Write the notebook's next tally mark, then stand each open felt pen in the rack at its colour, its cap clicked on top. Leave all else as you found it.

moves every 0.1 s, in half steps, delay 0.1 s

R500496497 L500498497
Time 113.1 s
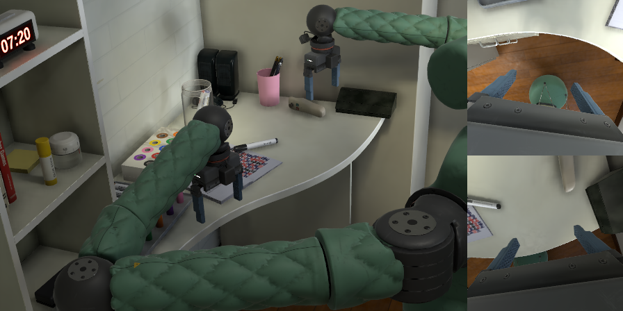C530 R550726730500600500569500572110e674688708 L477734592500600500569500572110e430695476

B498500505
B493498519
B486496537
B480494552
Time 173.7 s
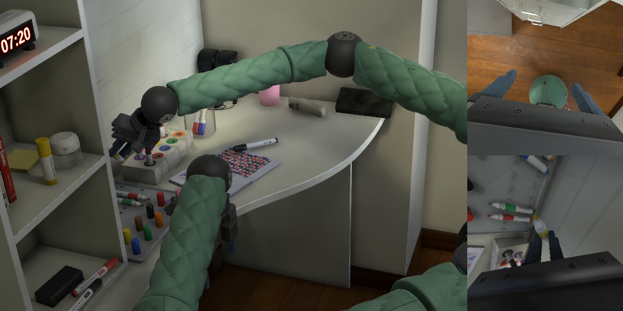C530 R411720645437573526423442475015e562676679 L478734538500600500544500590110e469695414

R545450589444564528500e552530541
R545458593444562528500e554532540
R545470596446562527500e547536535
R543478597446560527500e548538532
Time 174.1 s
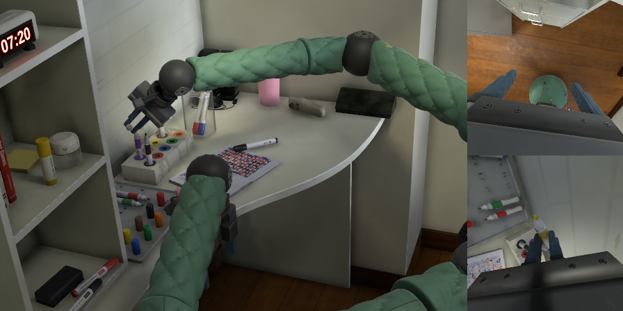C530 R420711663434571526438429534015e575680688 L478734538500600500544500590110e469695413

R541490601444562528500e543544528
R537500602444560528500e543548526
R530512599444560528500e537552520
R526526600442560529500e531556515
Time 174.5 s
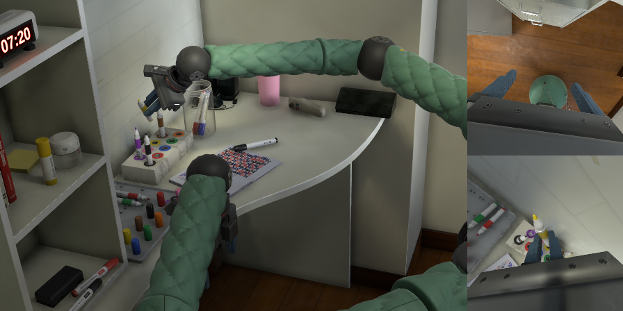C530 R427710684432568528476444580015e586687696 L478734538500600500544500590110e469695413

R511544586442558529500
R499562577442558529500
R489568560448552528500
R487566539459540522500
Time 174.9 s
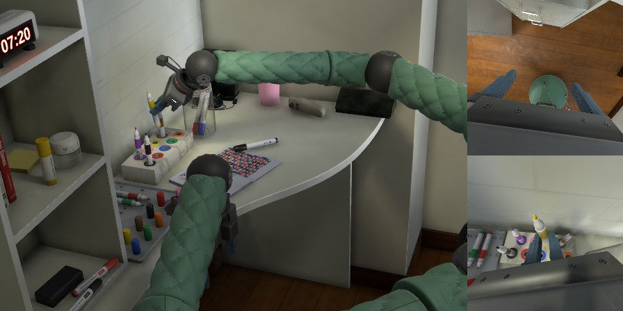C530 R429720702430566528521481596015e592699698 L478734538500600500544500590110e469695413

R487552519472526516500
R493532507486514508500e482524489
R497512500
R502502499
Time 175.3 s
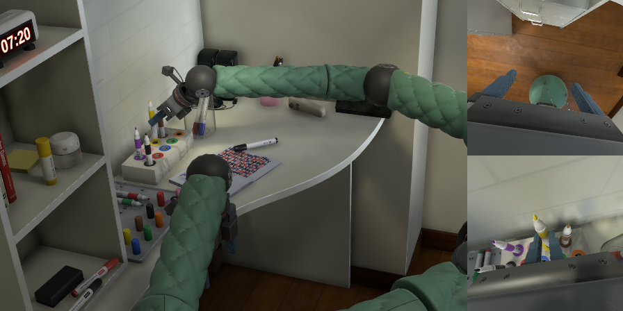C530 R426731706429564529538500593015e592707698 L478734538500600500544500590110e469695413

hold
hold
hold
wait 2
R501494494
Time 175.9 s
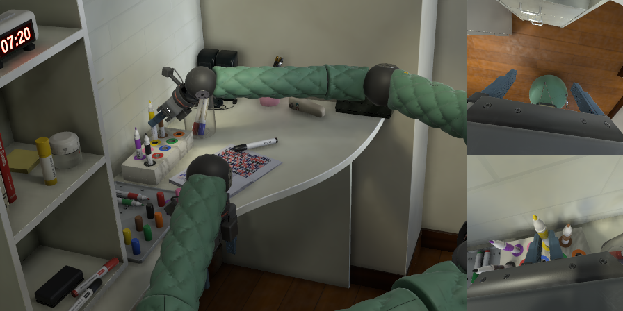C530 R426731706429564529538500593015e592707697 L478734538500600500544500590110e469695413

hold
hold
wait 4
R502498499
R502502499
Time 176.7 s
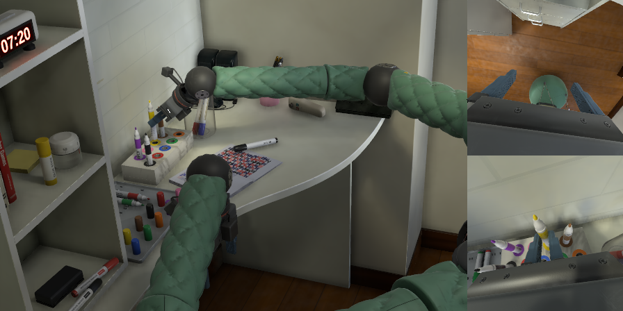C530 R426731706429564529538500593015e591707697 L478734538500600500544500590110e469695413

R502506499498502501500
R502510499
R502510499
R502508499
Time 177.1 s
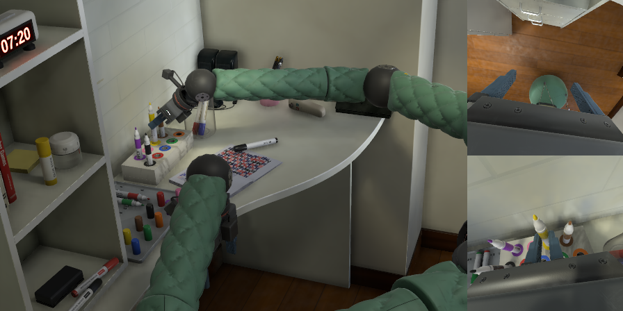C530 R426733706429564529539501592015e592708697 L478734538500600500544500590110e469695413

R502508499
R502508499
R502510499
R502510499
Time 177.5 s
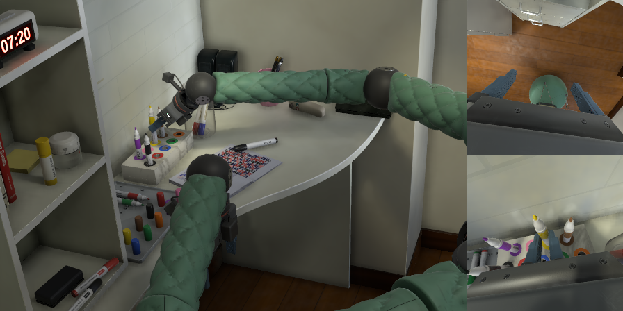C530 R426735706429564529539501592015e592709697 L478734538500600500544500590110e469695413

R502508499
R502508499
R502508499
R502508499
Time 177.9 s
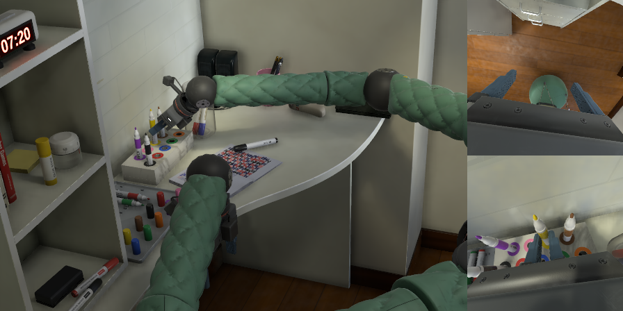C530 R426738706429564529539501592015e592711697 L478734538500600500544500590110e469695413

R502508499
R502508499
R502508499
hold
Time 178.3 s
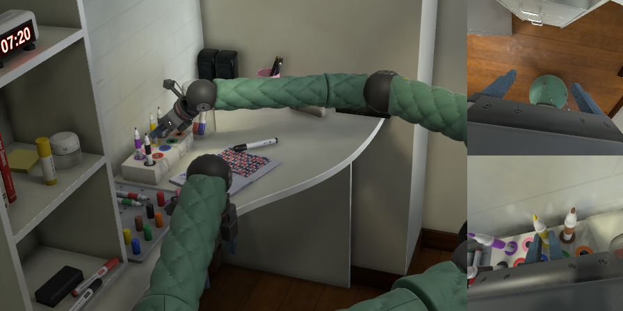C530 R426740706429564529539501592015e592712697 L478734538500600500544500590110e469695413

hold
hold
R503496498500500500510
R502496499500500500506
R502498499
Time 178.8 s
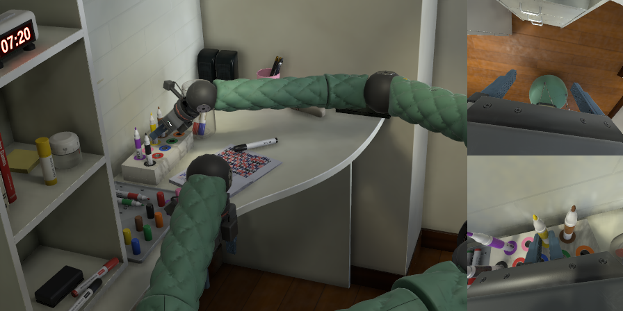C530 R426741706429564529539501592017e592712697 L478734538500600500544500590110e469695413

hold
R503496498
R509488496
R519480491502498499500
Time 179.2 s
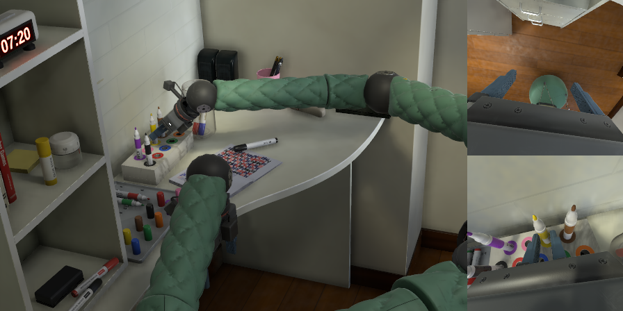C530 R426741706429564529539501592021e592712697 L478734538500600500544500590110e469695413

R533468481506494495500e513484508
R544462465516486491500e521476512
R547462446531470485500e521472512
R541474423544458478500e510470507
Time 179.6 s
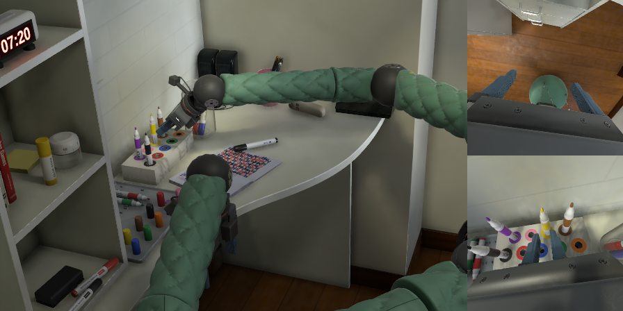C530 R433735701430565529532492594021e597709699 L478734538500600500544500590110e469695413

R524482406551450475500e493466500
R508490395554446473500
R493492391556442472500
R487494393555442470500
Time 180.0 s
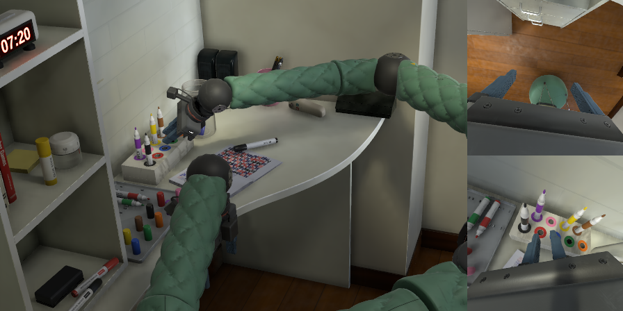C530 R437732682431567528493455589021e598701701 L478734538500600500544500590110e469695413

R481496392556442472500e436460473
R478498395554442473500e430458469
R473498398554442473500e426458462 Le497502507
R469502396554440473500e421460456
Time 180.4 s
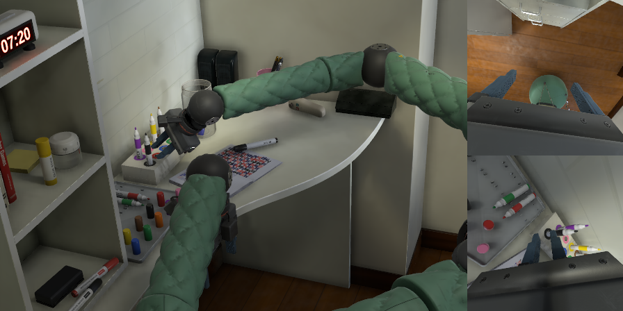C530 R433732661433569527451432554021e588693696 L478734538500600500544500590110e469694413

R466502396554440473500
R466502401552442472500
R463502401552438472500
R461508402553438474500e417464437
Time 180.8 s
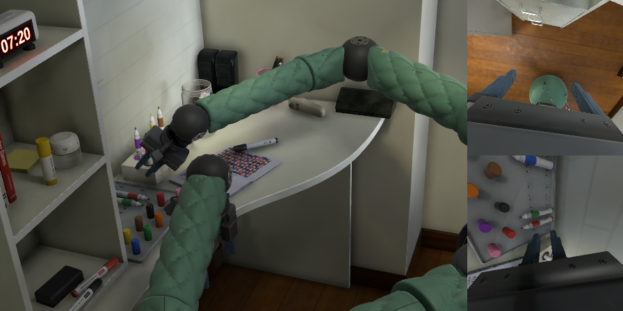C530 R425733639436572526425433500021e573683688 L478734538500600500544500590110e469695413

R461512405551438475500e419462433
R457512407551438475500
R451518409551436475500
R449524416550438474500
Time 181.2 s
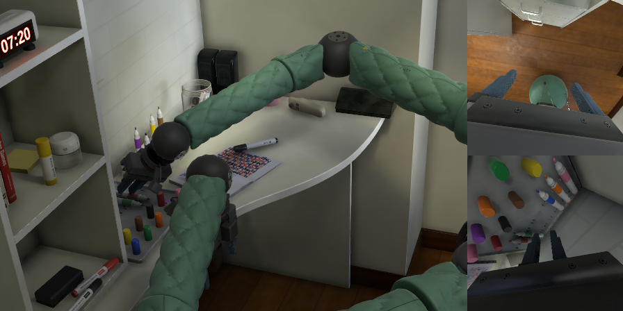C530 R416737620438574525428458445021e558674675 L478734537500600500544500590110e469694413

R444530427548440475500
R446532443544444478500
R457532462534454483500e445508434
R475522483522470489500
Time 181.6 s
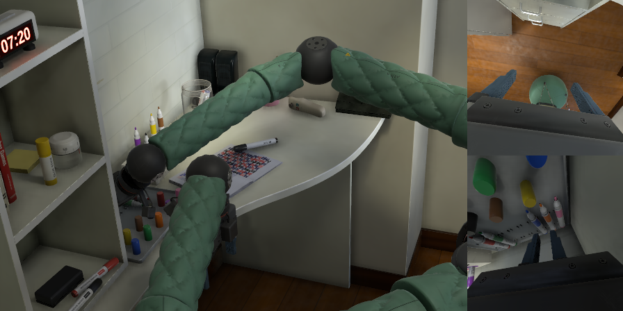C530 R404744606440576525453492412021e544671659 L478734537500600500544500590110e469694414

R489508495509486496500
hold
hold
R502498499501500502500
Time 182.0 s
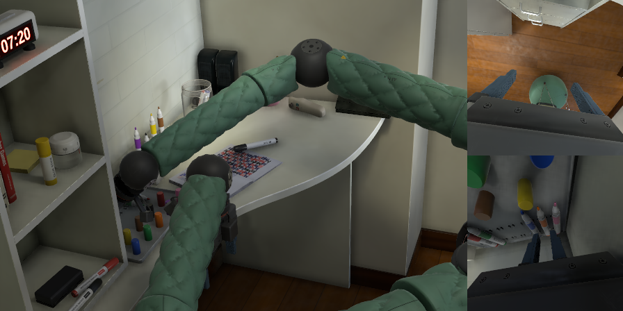C530 R402746605441577524462500408021e540671655 L478734538500600500544500590110e469694414

R502498499
hold
hold
hold
R505496504
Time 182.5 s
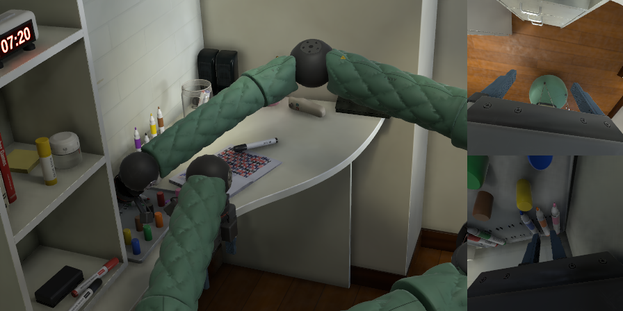C530 R402746604440576525462500408021e540671654 L478734537500600500544500590110e469694414

hold
hold
hold
R496504505
R490514507
